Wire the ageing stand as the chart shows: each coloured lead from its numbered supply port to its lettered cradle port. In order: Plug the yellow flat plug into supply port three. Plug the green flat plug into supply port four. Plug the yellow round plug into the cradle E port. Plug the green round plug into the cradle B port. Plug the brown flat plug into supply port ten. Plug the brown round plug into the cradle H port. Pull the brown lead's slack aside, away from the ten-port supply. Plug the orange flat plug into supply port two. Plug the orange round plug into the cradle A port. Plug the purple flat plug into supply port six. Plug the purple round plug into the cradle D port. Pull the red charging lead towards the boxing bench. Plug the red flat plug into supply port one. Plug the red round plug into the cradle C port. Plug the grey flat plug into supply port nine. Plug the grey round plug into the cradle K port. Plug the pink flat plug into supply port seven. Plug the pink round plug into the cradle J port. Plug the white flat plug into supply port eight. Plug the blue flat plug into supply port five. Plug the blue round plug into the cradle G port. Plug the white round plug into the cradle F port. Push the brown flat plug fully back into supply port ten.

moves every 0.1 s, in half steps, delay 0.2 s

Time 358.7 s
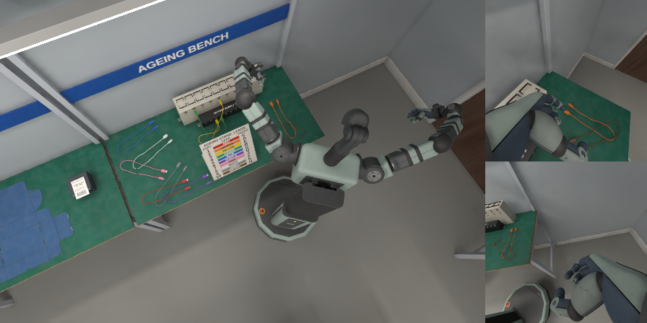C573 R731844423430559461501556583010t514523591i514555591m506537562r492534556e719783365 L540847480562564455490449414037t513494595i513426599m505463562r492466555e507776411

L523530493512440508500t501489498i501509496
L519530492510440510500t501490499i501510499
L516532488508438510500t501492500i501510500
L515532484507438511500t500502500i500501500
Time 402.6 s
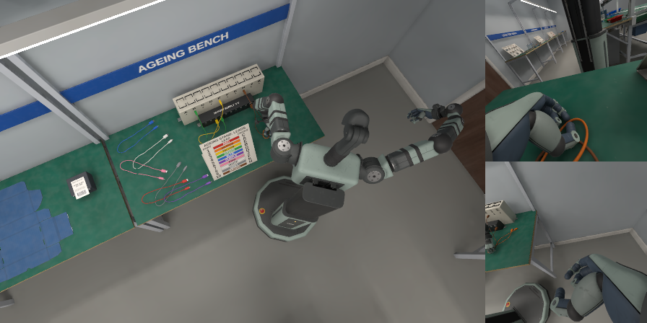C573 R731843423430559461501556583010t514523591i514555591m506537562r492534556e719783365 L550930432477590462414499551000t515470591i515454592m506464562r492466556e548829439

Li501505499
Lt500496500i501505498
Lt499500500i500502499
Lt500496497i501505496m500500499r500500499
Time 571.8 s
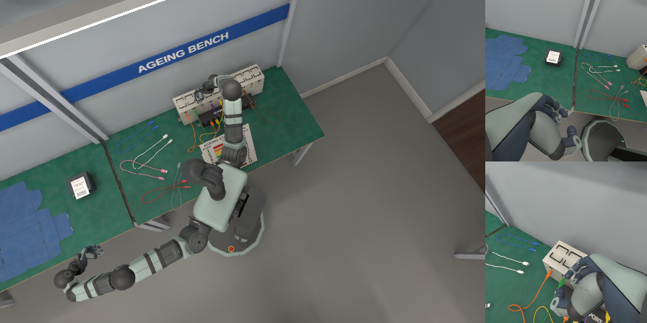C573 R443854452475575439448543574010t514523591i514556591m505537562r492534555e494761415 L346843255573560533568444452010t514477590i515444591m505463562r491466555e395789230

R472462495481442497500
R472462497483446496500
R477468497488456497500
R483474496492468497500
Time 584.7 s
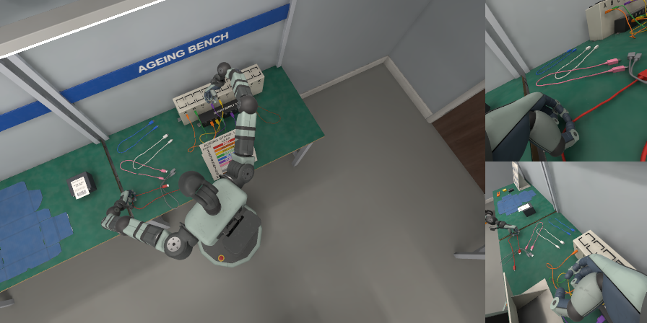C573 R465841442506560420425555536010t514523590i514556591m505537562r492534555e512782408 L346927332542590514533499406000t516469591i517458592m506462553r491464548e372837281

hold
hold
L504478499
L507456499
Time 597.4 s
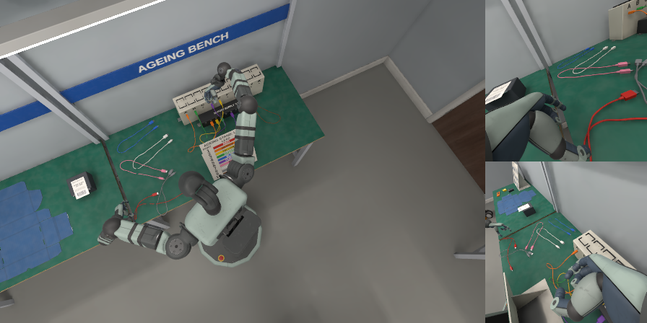C573 R465841442506560420425555536010t514523590i514556591m505537562r492534555e512782408 L344916312537590524553500416046t512501603i512420603m506463562r491467556e367818277

L539456528500510500500t500491489i500509489
L560470544500516500500t501489491i501510492
L573492554500518500500t501489495i501510496
L577514559500518500500t501489498i501510499
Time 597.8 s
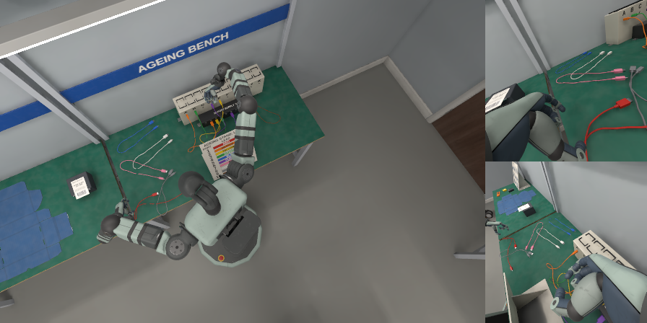C573 R465841442506560420425555536010t514523591i514556591m505537562r492534555e512782408 L350909317538590522549500413034t513493594i513430594m506463562r491467556e370809284

L567530549499516498500t501490500i501510500
L554540536499512498500t501492500i501505500
L534542521500508500500t500497500i500501500
L516534510t500503499i501502499r500500499
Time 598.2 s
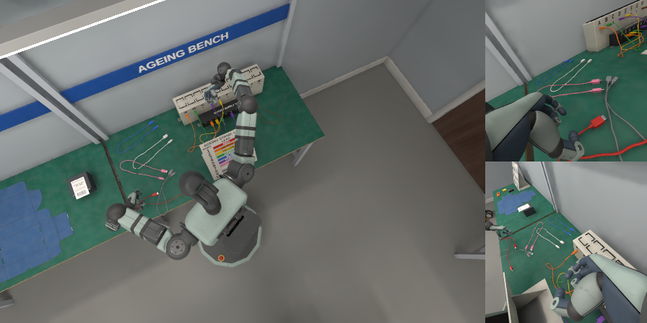C573 R465842442506560420425555536010t514523591i514556591m505537562r492534555e512782408 L366913329541590516537499407015t514480591i514442592m506463562r491467556e374812294

L507518502i500502500
Lt500501500
L500500497t501497500i500501500
Lt501496500r500500501
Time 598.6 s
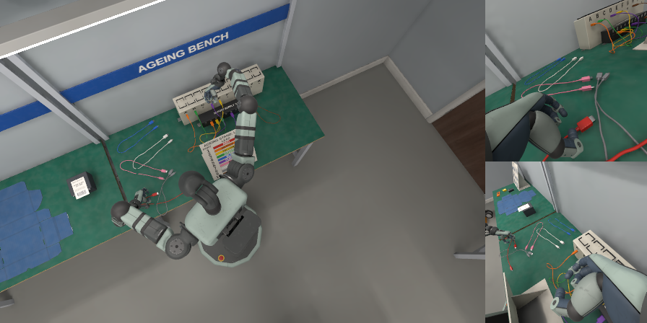C573 R465841442506560420425555536010t514523591i514556591m505537562r492534555e512782408 L369919331541590515535499406015t514481590i515443591m506463562r491467555e375816295

Lt500498499i500503499
Lt500499500i500501500
Li500501500
Lt500496499i500504499m500500499r500499498
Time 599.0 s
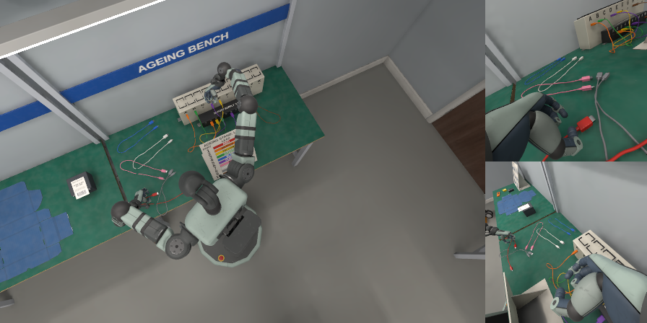C573 R465842442506560420425555536010t514523591i514556591m505537562r492534555e512782408 L369919331541590515535499406011t514478590i515445591m506463562r491467556e375816295

Lt500499500i500499500m500500501r500499500
hold
Lr500500501
hold
hold
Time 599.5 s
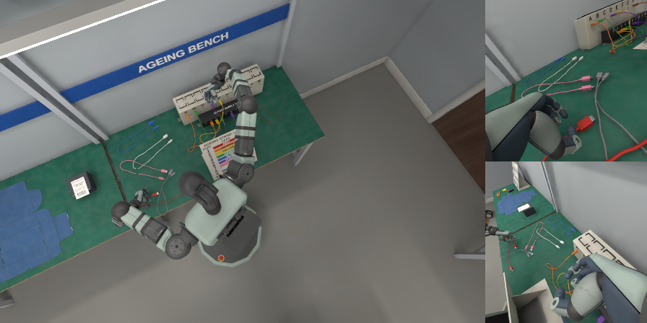C573 R465842442506560420425555536010t514523591i514556591m505537562r492534555e512782408 L369919331541590515535499406009t514476590i515446591m506463562r491466555e375816295

hold
L500498497
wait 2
L501512502t500499500i500501500
L499526506502500499500t500498499i500502499m500500499r500500499
L501536507t500499500i500501500r500501500
L501540507t500498500i500502500
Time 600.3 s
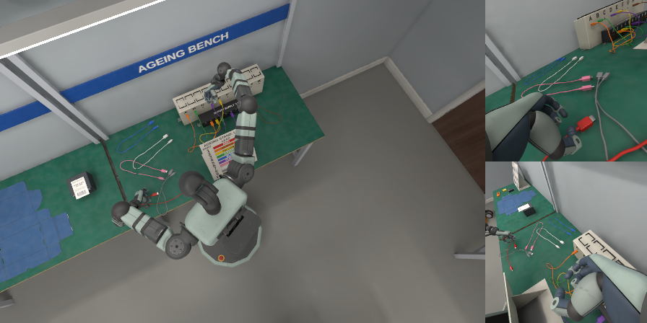C573 R465841442505560420425555536010t514523591i514556591m505537562r492534555e512782408 L369921332541590515535499406009t514476590i515445591m506463563r491466556e375819294

L501534504501498502500t500500501i500500501
L500524500m500500501
hold
L500502497
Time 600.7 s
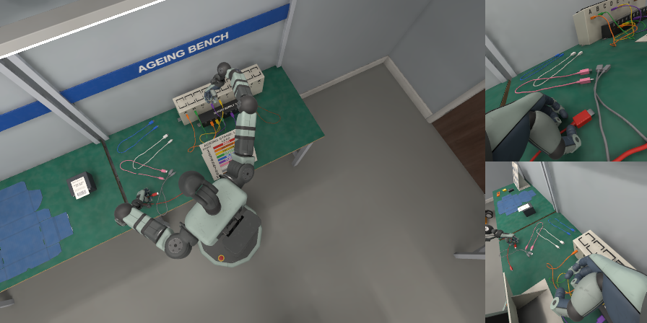C573 R465842442506560420425555536010t514523591i514556591m505537562r492534555e512782408 L369929334542590516535500406007t514475590i515446591m506463562r491467556e375826294

Lt500498500i500503500
Lt500496500i500505500
hold
Li501505500
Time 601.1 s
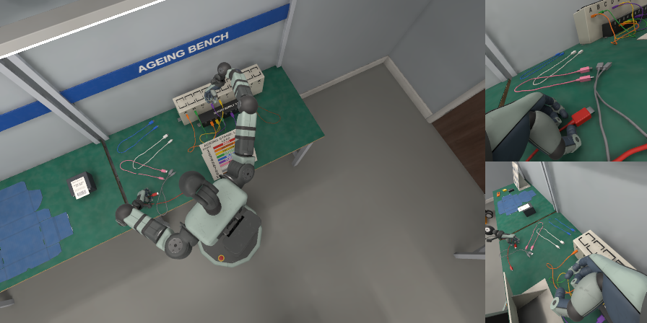C573 R465841442505560420425555536010t514523590i514556591m505537562r492534555e512782408 L369930334541590516536500407007t515475590i515447592m506463563r491467556e375827293

Li501505500
Lt499498500
Lt499497500i500505500
Lt499496500i500505500
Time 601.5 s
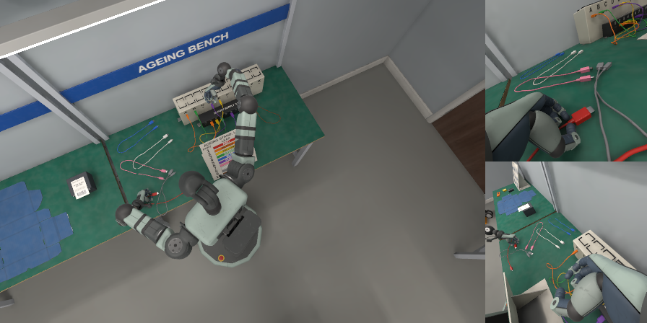C573 R465842442506560420425555536010t514523591i514556591m505537562r492534555e512782408 L369930334541590516536500407001t515472590i516453592m506463563r491467556e375827293

hold
Lt500498499i501503499m500500499
Lt500493497i501506496m500500498r500500498
Lt501489495i502510494m500500497
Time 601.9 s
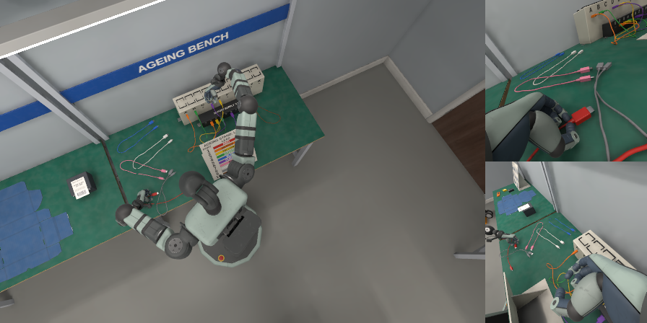C573 R465841442505560420425555536010t514523591i514556591m505537562r492534555e512782408 L369930334541590516536500407000t515471591i516456592m506463563r491467556e375827293

Lt501489495i502510494r500500497
Li502509494m500500497
Li502509494r500500498
Lm500500497r500500498
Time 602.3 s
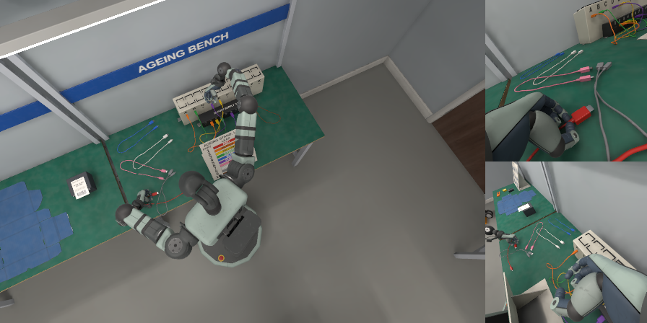C573 R465842442505560420425555536010t514523591i514556591m505537562r492534555e512782408 L369930334541590516536500407000t515470590i516457592m506463560r491467553e375827293

Lr500500498
L502490499
L502472499m500500497r500500498
L504448505500498500500t500493497i501507496r500499498e505450519
L507428512500496500500t500495498i501505498r500499498
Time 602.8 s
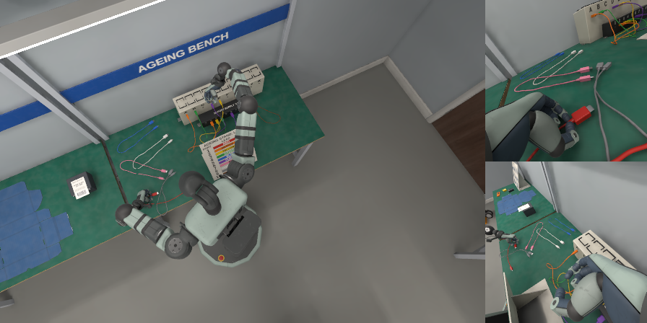C573 R465842442506560420425555536010t514523591i514556591m505537562r492534555e512782408 L369929334541590516536500407000t515470590i516457592m506463557r491467551e375826293

L509414524500492500500i500505497m500499498
L514408537500488500500r500499499
L518408549500486500500t501494497i500506496
L522414557499484498500i501505497r500499499
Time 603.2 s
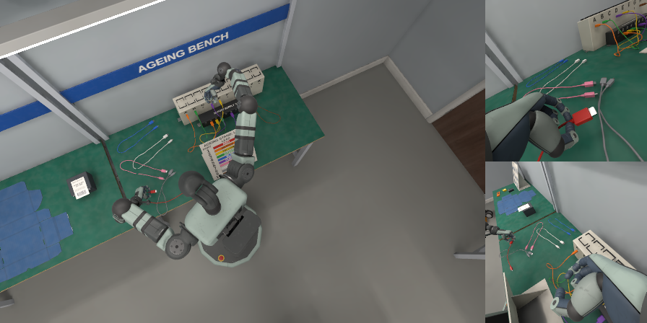C573 R465841442506560420425555536010t514523591i514556591m505537562r492534555e512782408 L370912338540590518541500409000t514470591i517457592m506463553r491466548e378806300

L525420564499480498500r500499499
L526426571500478500500
L526430576498478501500m500500501
L528436577498476501500e549442510
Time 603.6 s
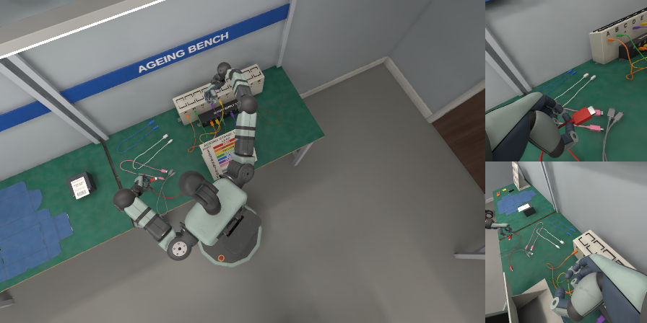C573 R465842442506560420425555536010t514523591i514556591m505537562r492534555e512782408 L374895351538589523551500414000t514470591i517457592m506462553r491465547e386791305

L528442577500478500500e530456497
L524450573500480500500e523470497
L521462560500484500500e518484504
L517472545500488500500e510494503
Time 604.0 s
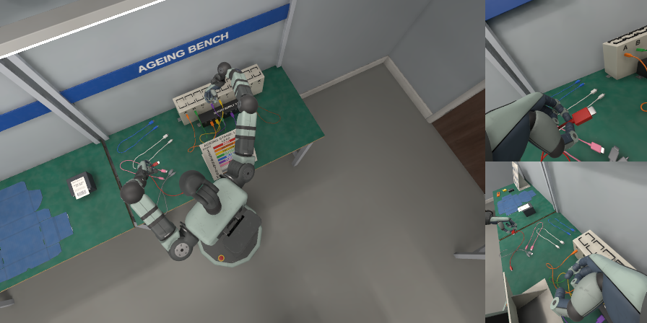C573 R465842442505560420425555536010t514523591i514556591m505537562r492534555e512782408 L380881369534590529565500424000t514470591i517457592m506462554r491464547e398778308

L509482528e501502502
L505492509501498502500e498504501
hold
hold
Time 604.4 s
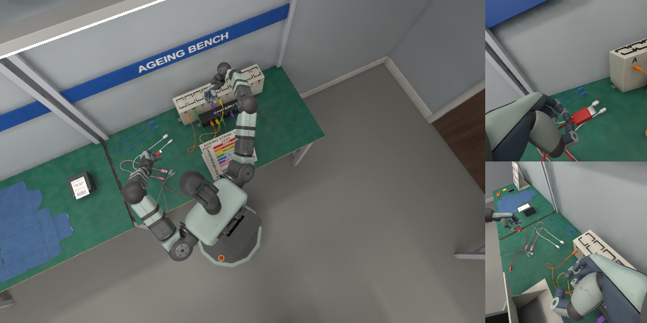C573 R465842442506560420425555536010t514523591i514556591m505537562r492534555e511782408 L384874381531590532572500431000t514470591i517457592m506462554r491464547e400776307

hold
hold
hold
hold
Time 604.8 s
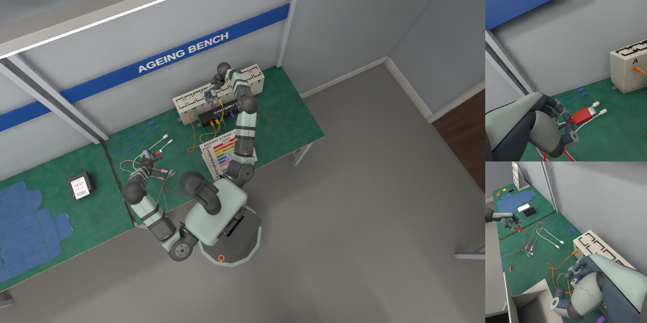C573 R465841442506560420425555536010t514523591i514556591m505537562r492534555e512782408 L384874381531590532572500431000t514470591i517457592m506462554r491464547e400776307

L498500494
B500499499
L497498492
L495498491500498500500 B500498499
L494498489 B500497498
